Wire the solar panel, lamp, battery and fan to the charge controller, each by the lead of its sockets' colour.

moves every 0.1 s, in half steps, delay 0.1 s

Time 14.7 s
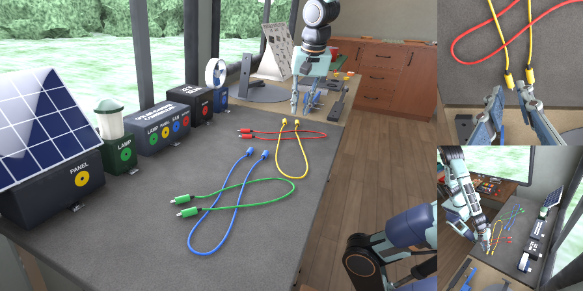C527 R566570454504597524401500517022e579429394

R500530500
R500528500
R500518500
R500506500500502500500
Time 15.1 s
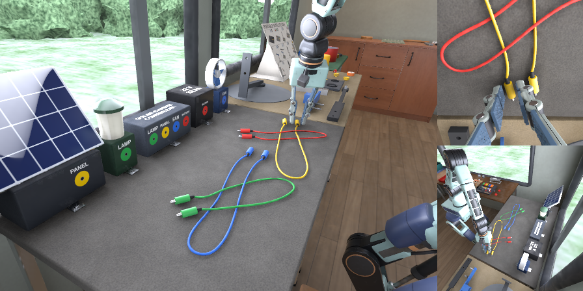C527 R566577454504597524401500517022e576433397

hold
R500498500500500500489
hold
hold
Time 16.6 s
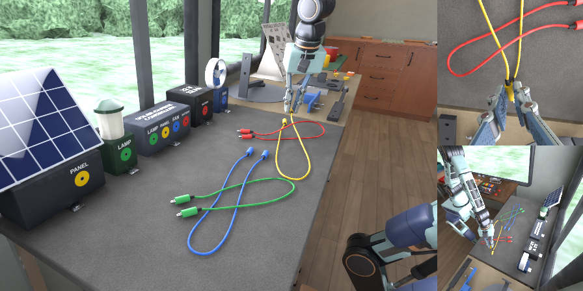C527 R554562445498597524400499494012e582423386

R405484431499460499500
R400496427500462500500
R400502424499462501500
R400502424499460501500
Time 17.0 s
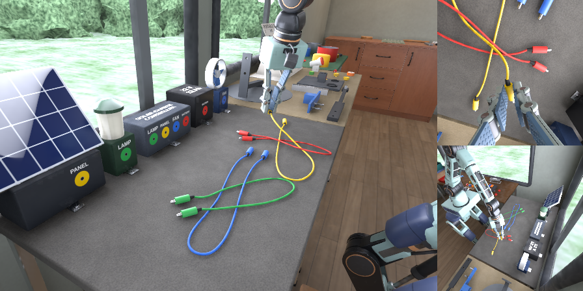C527 R533560430492597522406500465012e578423379

R399502425499460501500
R402500425499462501500
R402500425500462500500
R402500425500460500500
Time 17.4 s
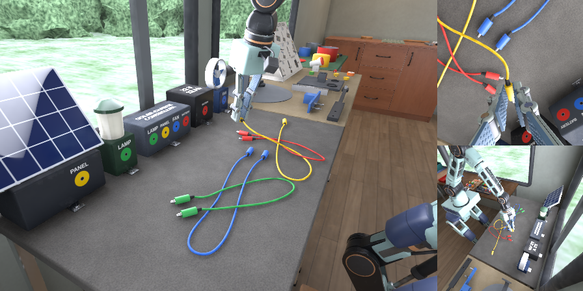C527 R511560413486597519421500439012e572426374

R400502427499460501500
R402506434499462501500
R409520452499464501500
R420532475499468501500
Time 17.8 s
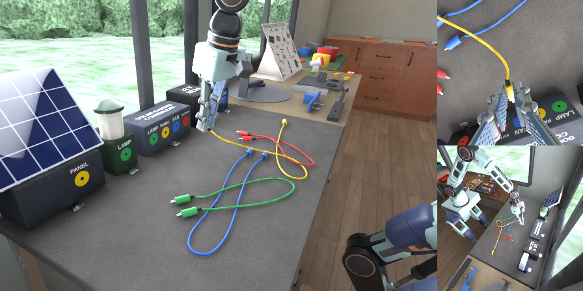C527 R490562399482597514442501419012e563433373

R441536499499478501500
R460530511499486501500
R482518510
hold
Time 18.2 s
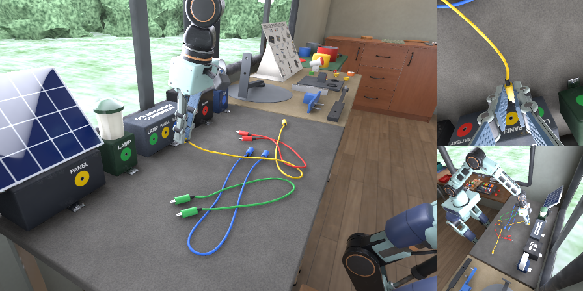C527 R481568399481598510452500412012e557441378

R500500500501500501500
hold
R500500503
R494498514e501506516
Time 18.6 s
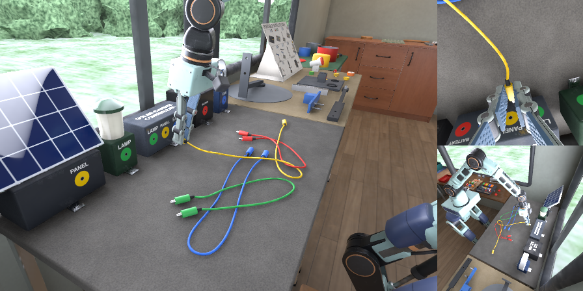C527 R481568400480597511452500412012e557441378

R487498527
R483500531
R483500525
R484500518
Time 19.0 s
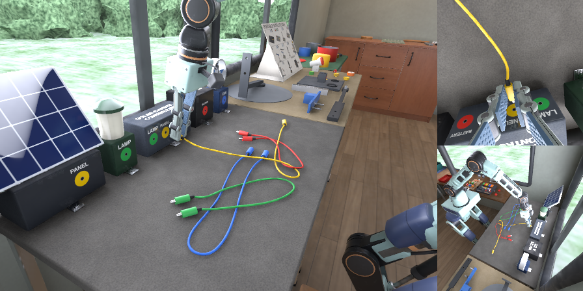C527 R477568405480597511452500412012e556444382

R486500511
R486500508501500501500
R483498508
R480498511503500503500
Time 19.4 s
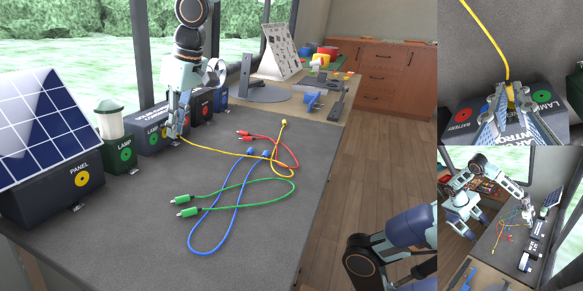C527 R475568407481598511452500412012e555446383

R473496515503500506500
R473496518504500507500
R467494521
R470494518
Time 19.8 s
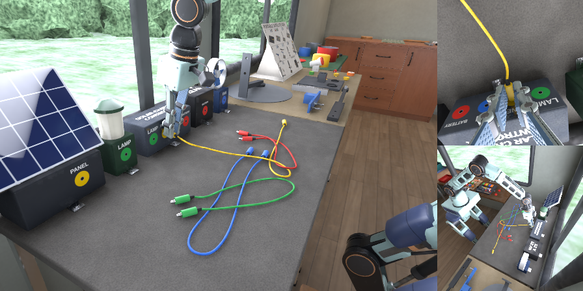C527 R473568408481598511452500412013e554448383

hold
hold
hold
R487496510
R496498504503500506500
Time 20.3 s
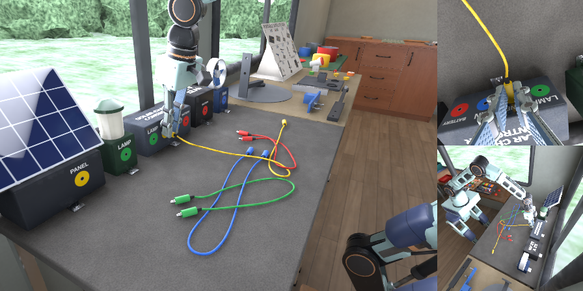C527 R472568408481597511452500412013e554448383

R500498500500500503500
R503500500500500500500
R504500499
hold
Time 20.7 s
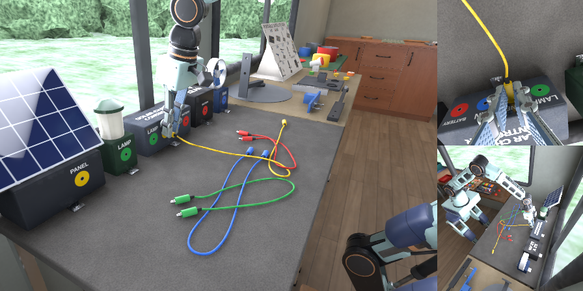C527 R472568408479597511452500412012e554447383

hold
R500500500500500500500
hold
hold
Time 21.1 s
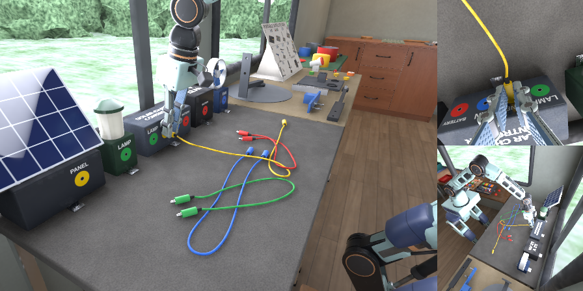C527 R472568408479597511452500412012e554447383

hold
R501500499500500500510
R501500499500500500507
hold
hold
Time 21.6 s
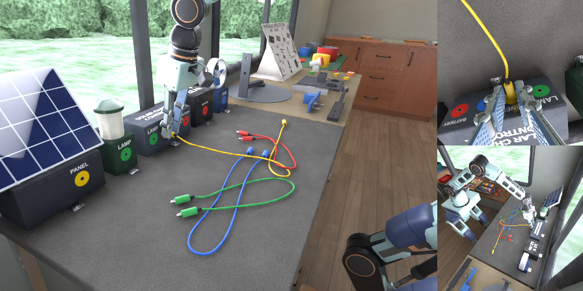C527 R473568408479597511452500412020e554447383

R503492500500500500509
R511472494499500499500
R527458496499504499500
R547460510500514500500
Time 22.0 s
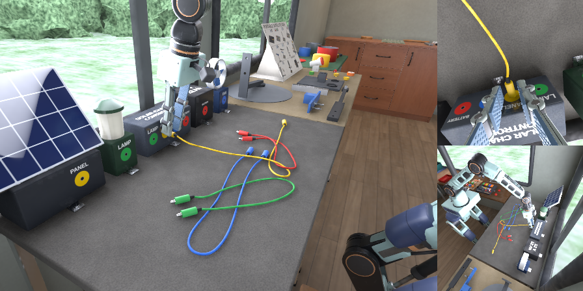C527 R475563407480597511451500413029e557443382

R566474530500526500500
R587486546500538500500
R605492559500544500500
R611494562500546500500
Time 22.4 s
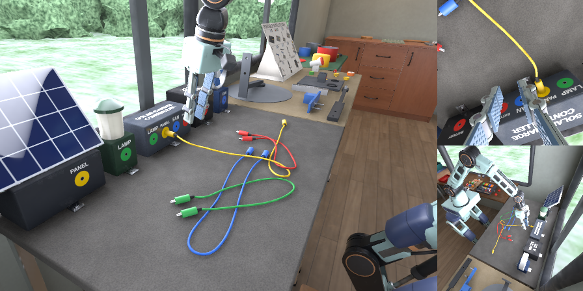C527 R490559415482597515434500425029e564435381

R614494565500548497500
R615494563500550497500
R614494562500550497500
R612494563501548499500
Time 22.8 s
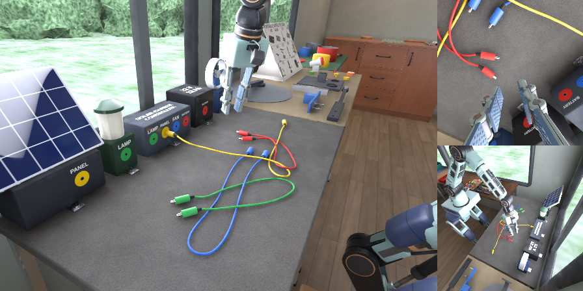C527 R518558430490597521409500458029e574426380

R611494562501548499500
R615494563500548500500
R610496561500546500500
R605504559500544497500
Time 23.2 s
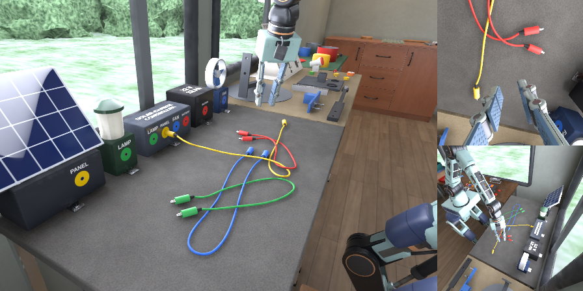C527 R542557444497597523400499492029e580423383

R593510549500540497500
R566516536501530499500
R541516522501518499500
R518510510
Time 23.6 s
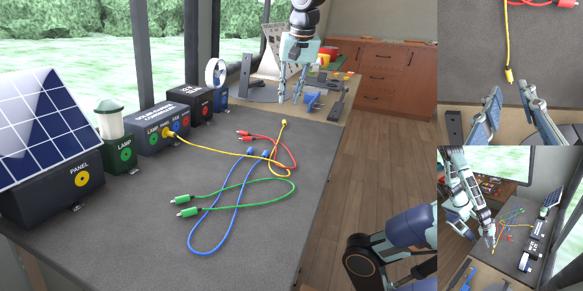C527 R557560452503597523401500515029e581424387

hold
hold
hold
hold
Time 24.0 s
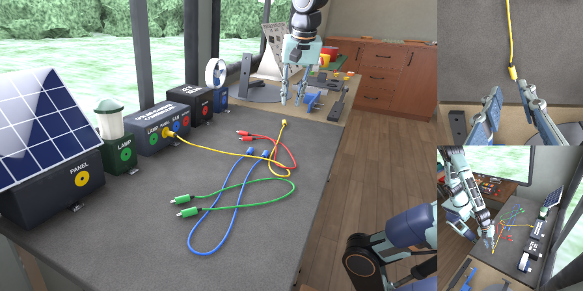C527 R558560452504597523401500516029e581424387

R496516501500500500493
R493534504
R490546504
R490548504
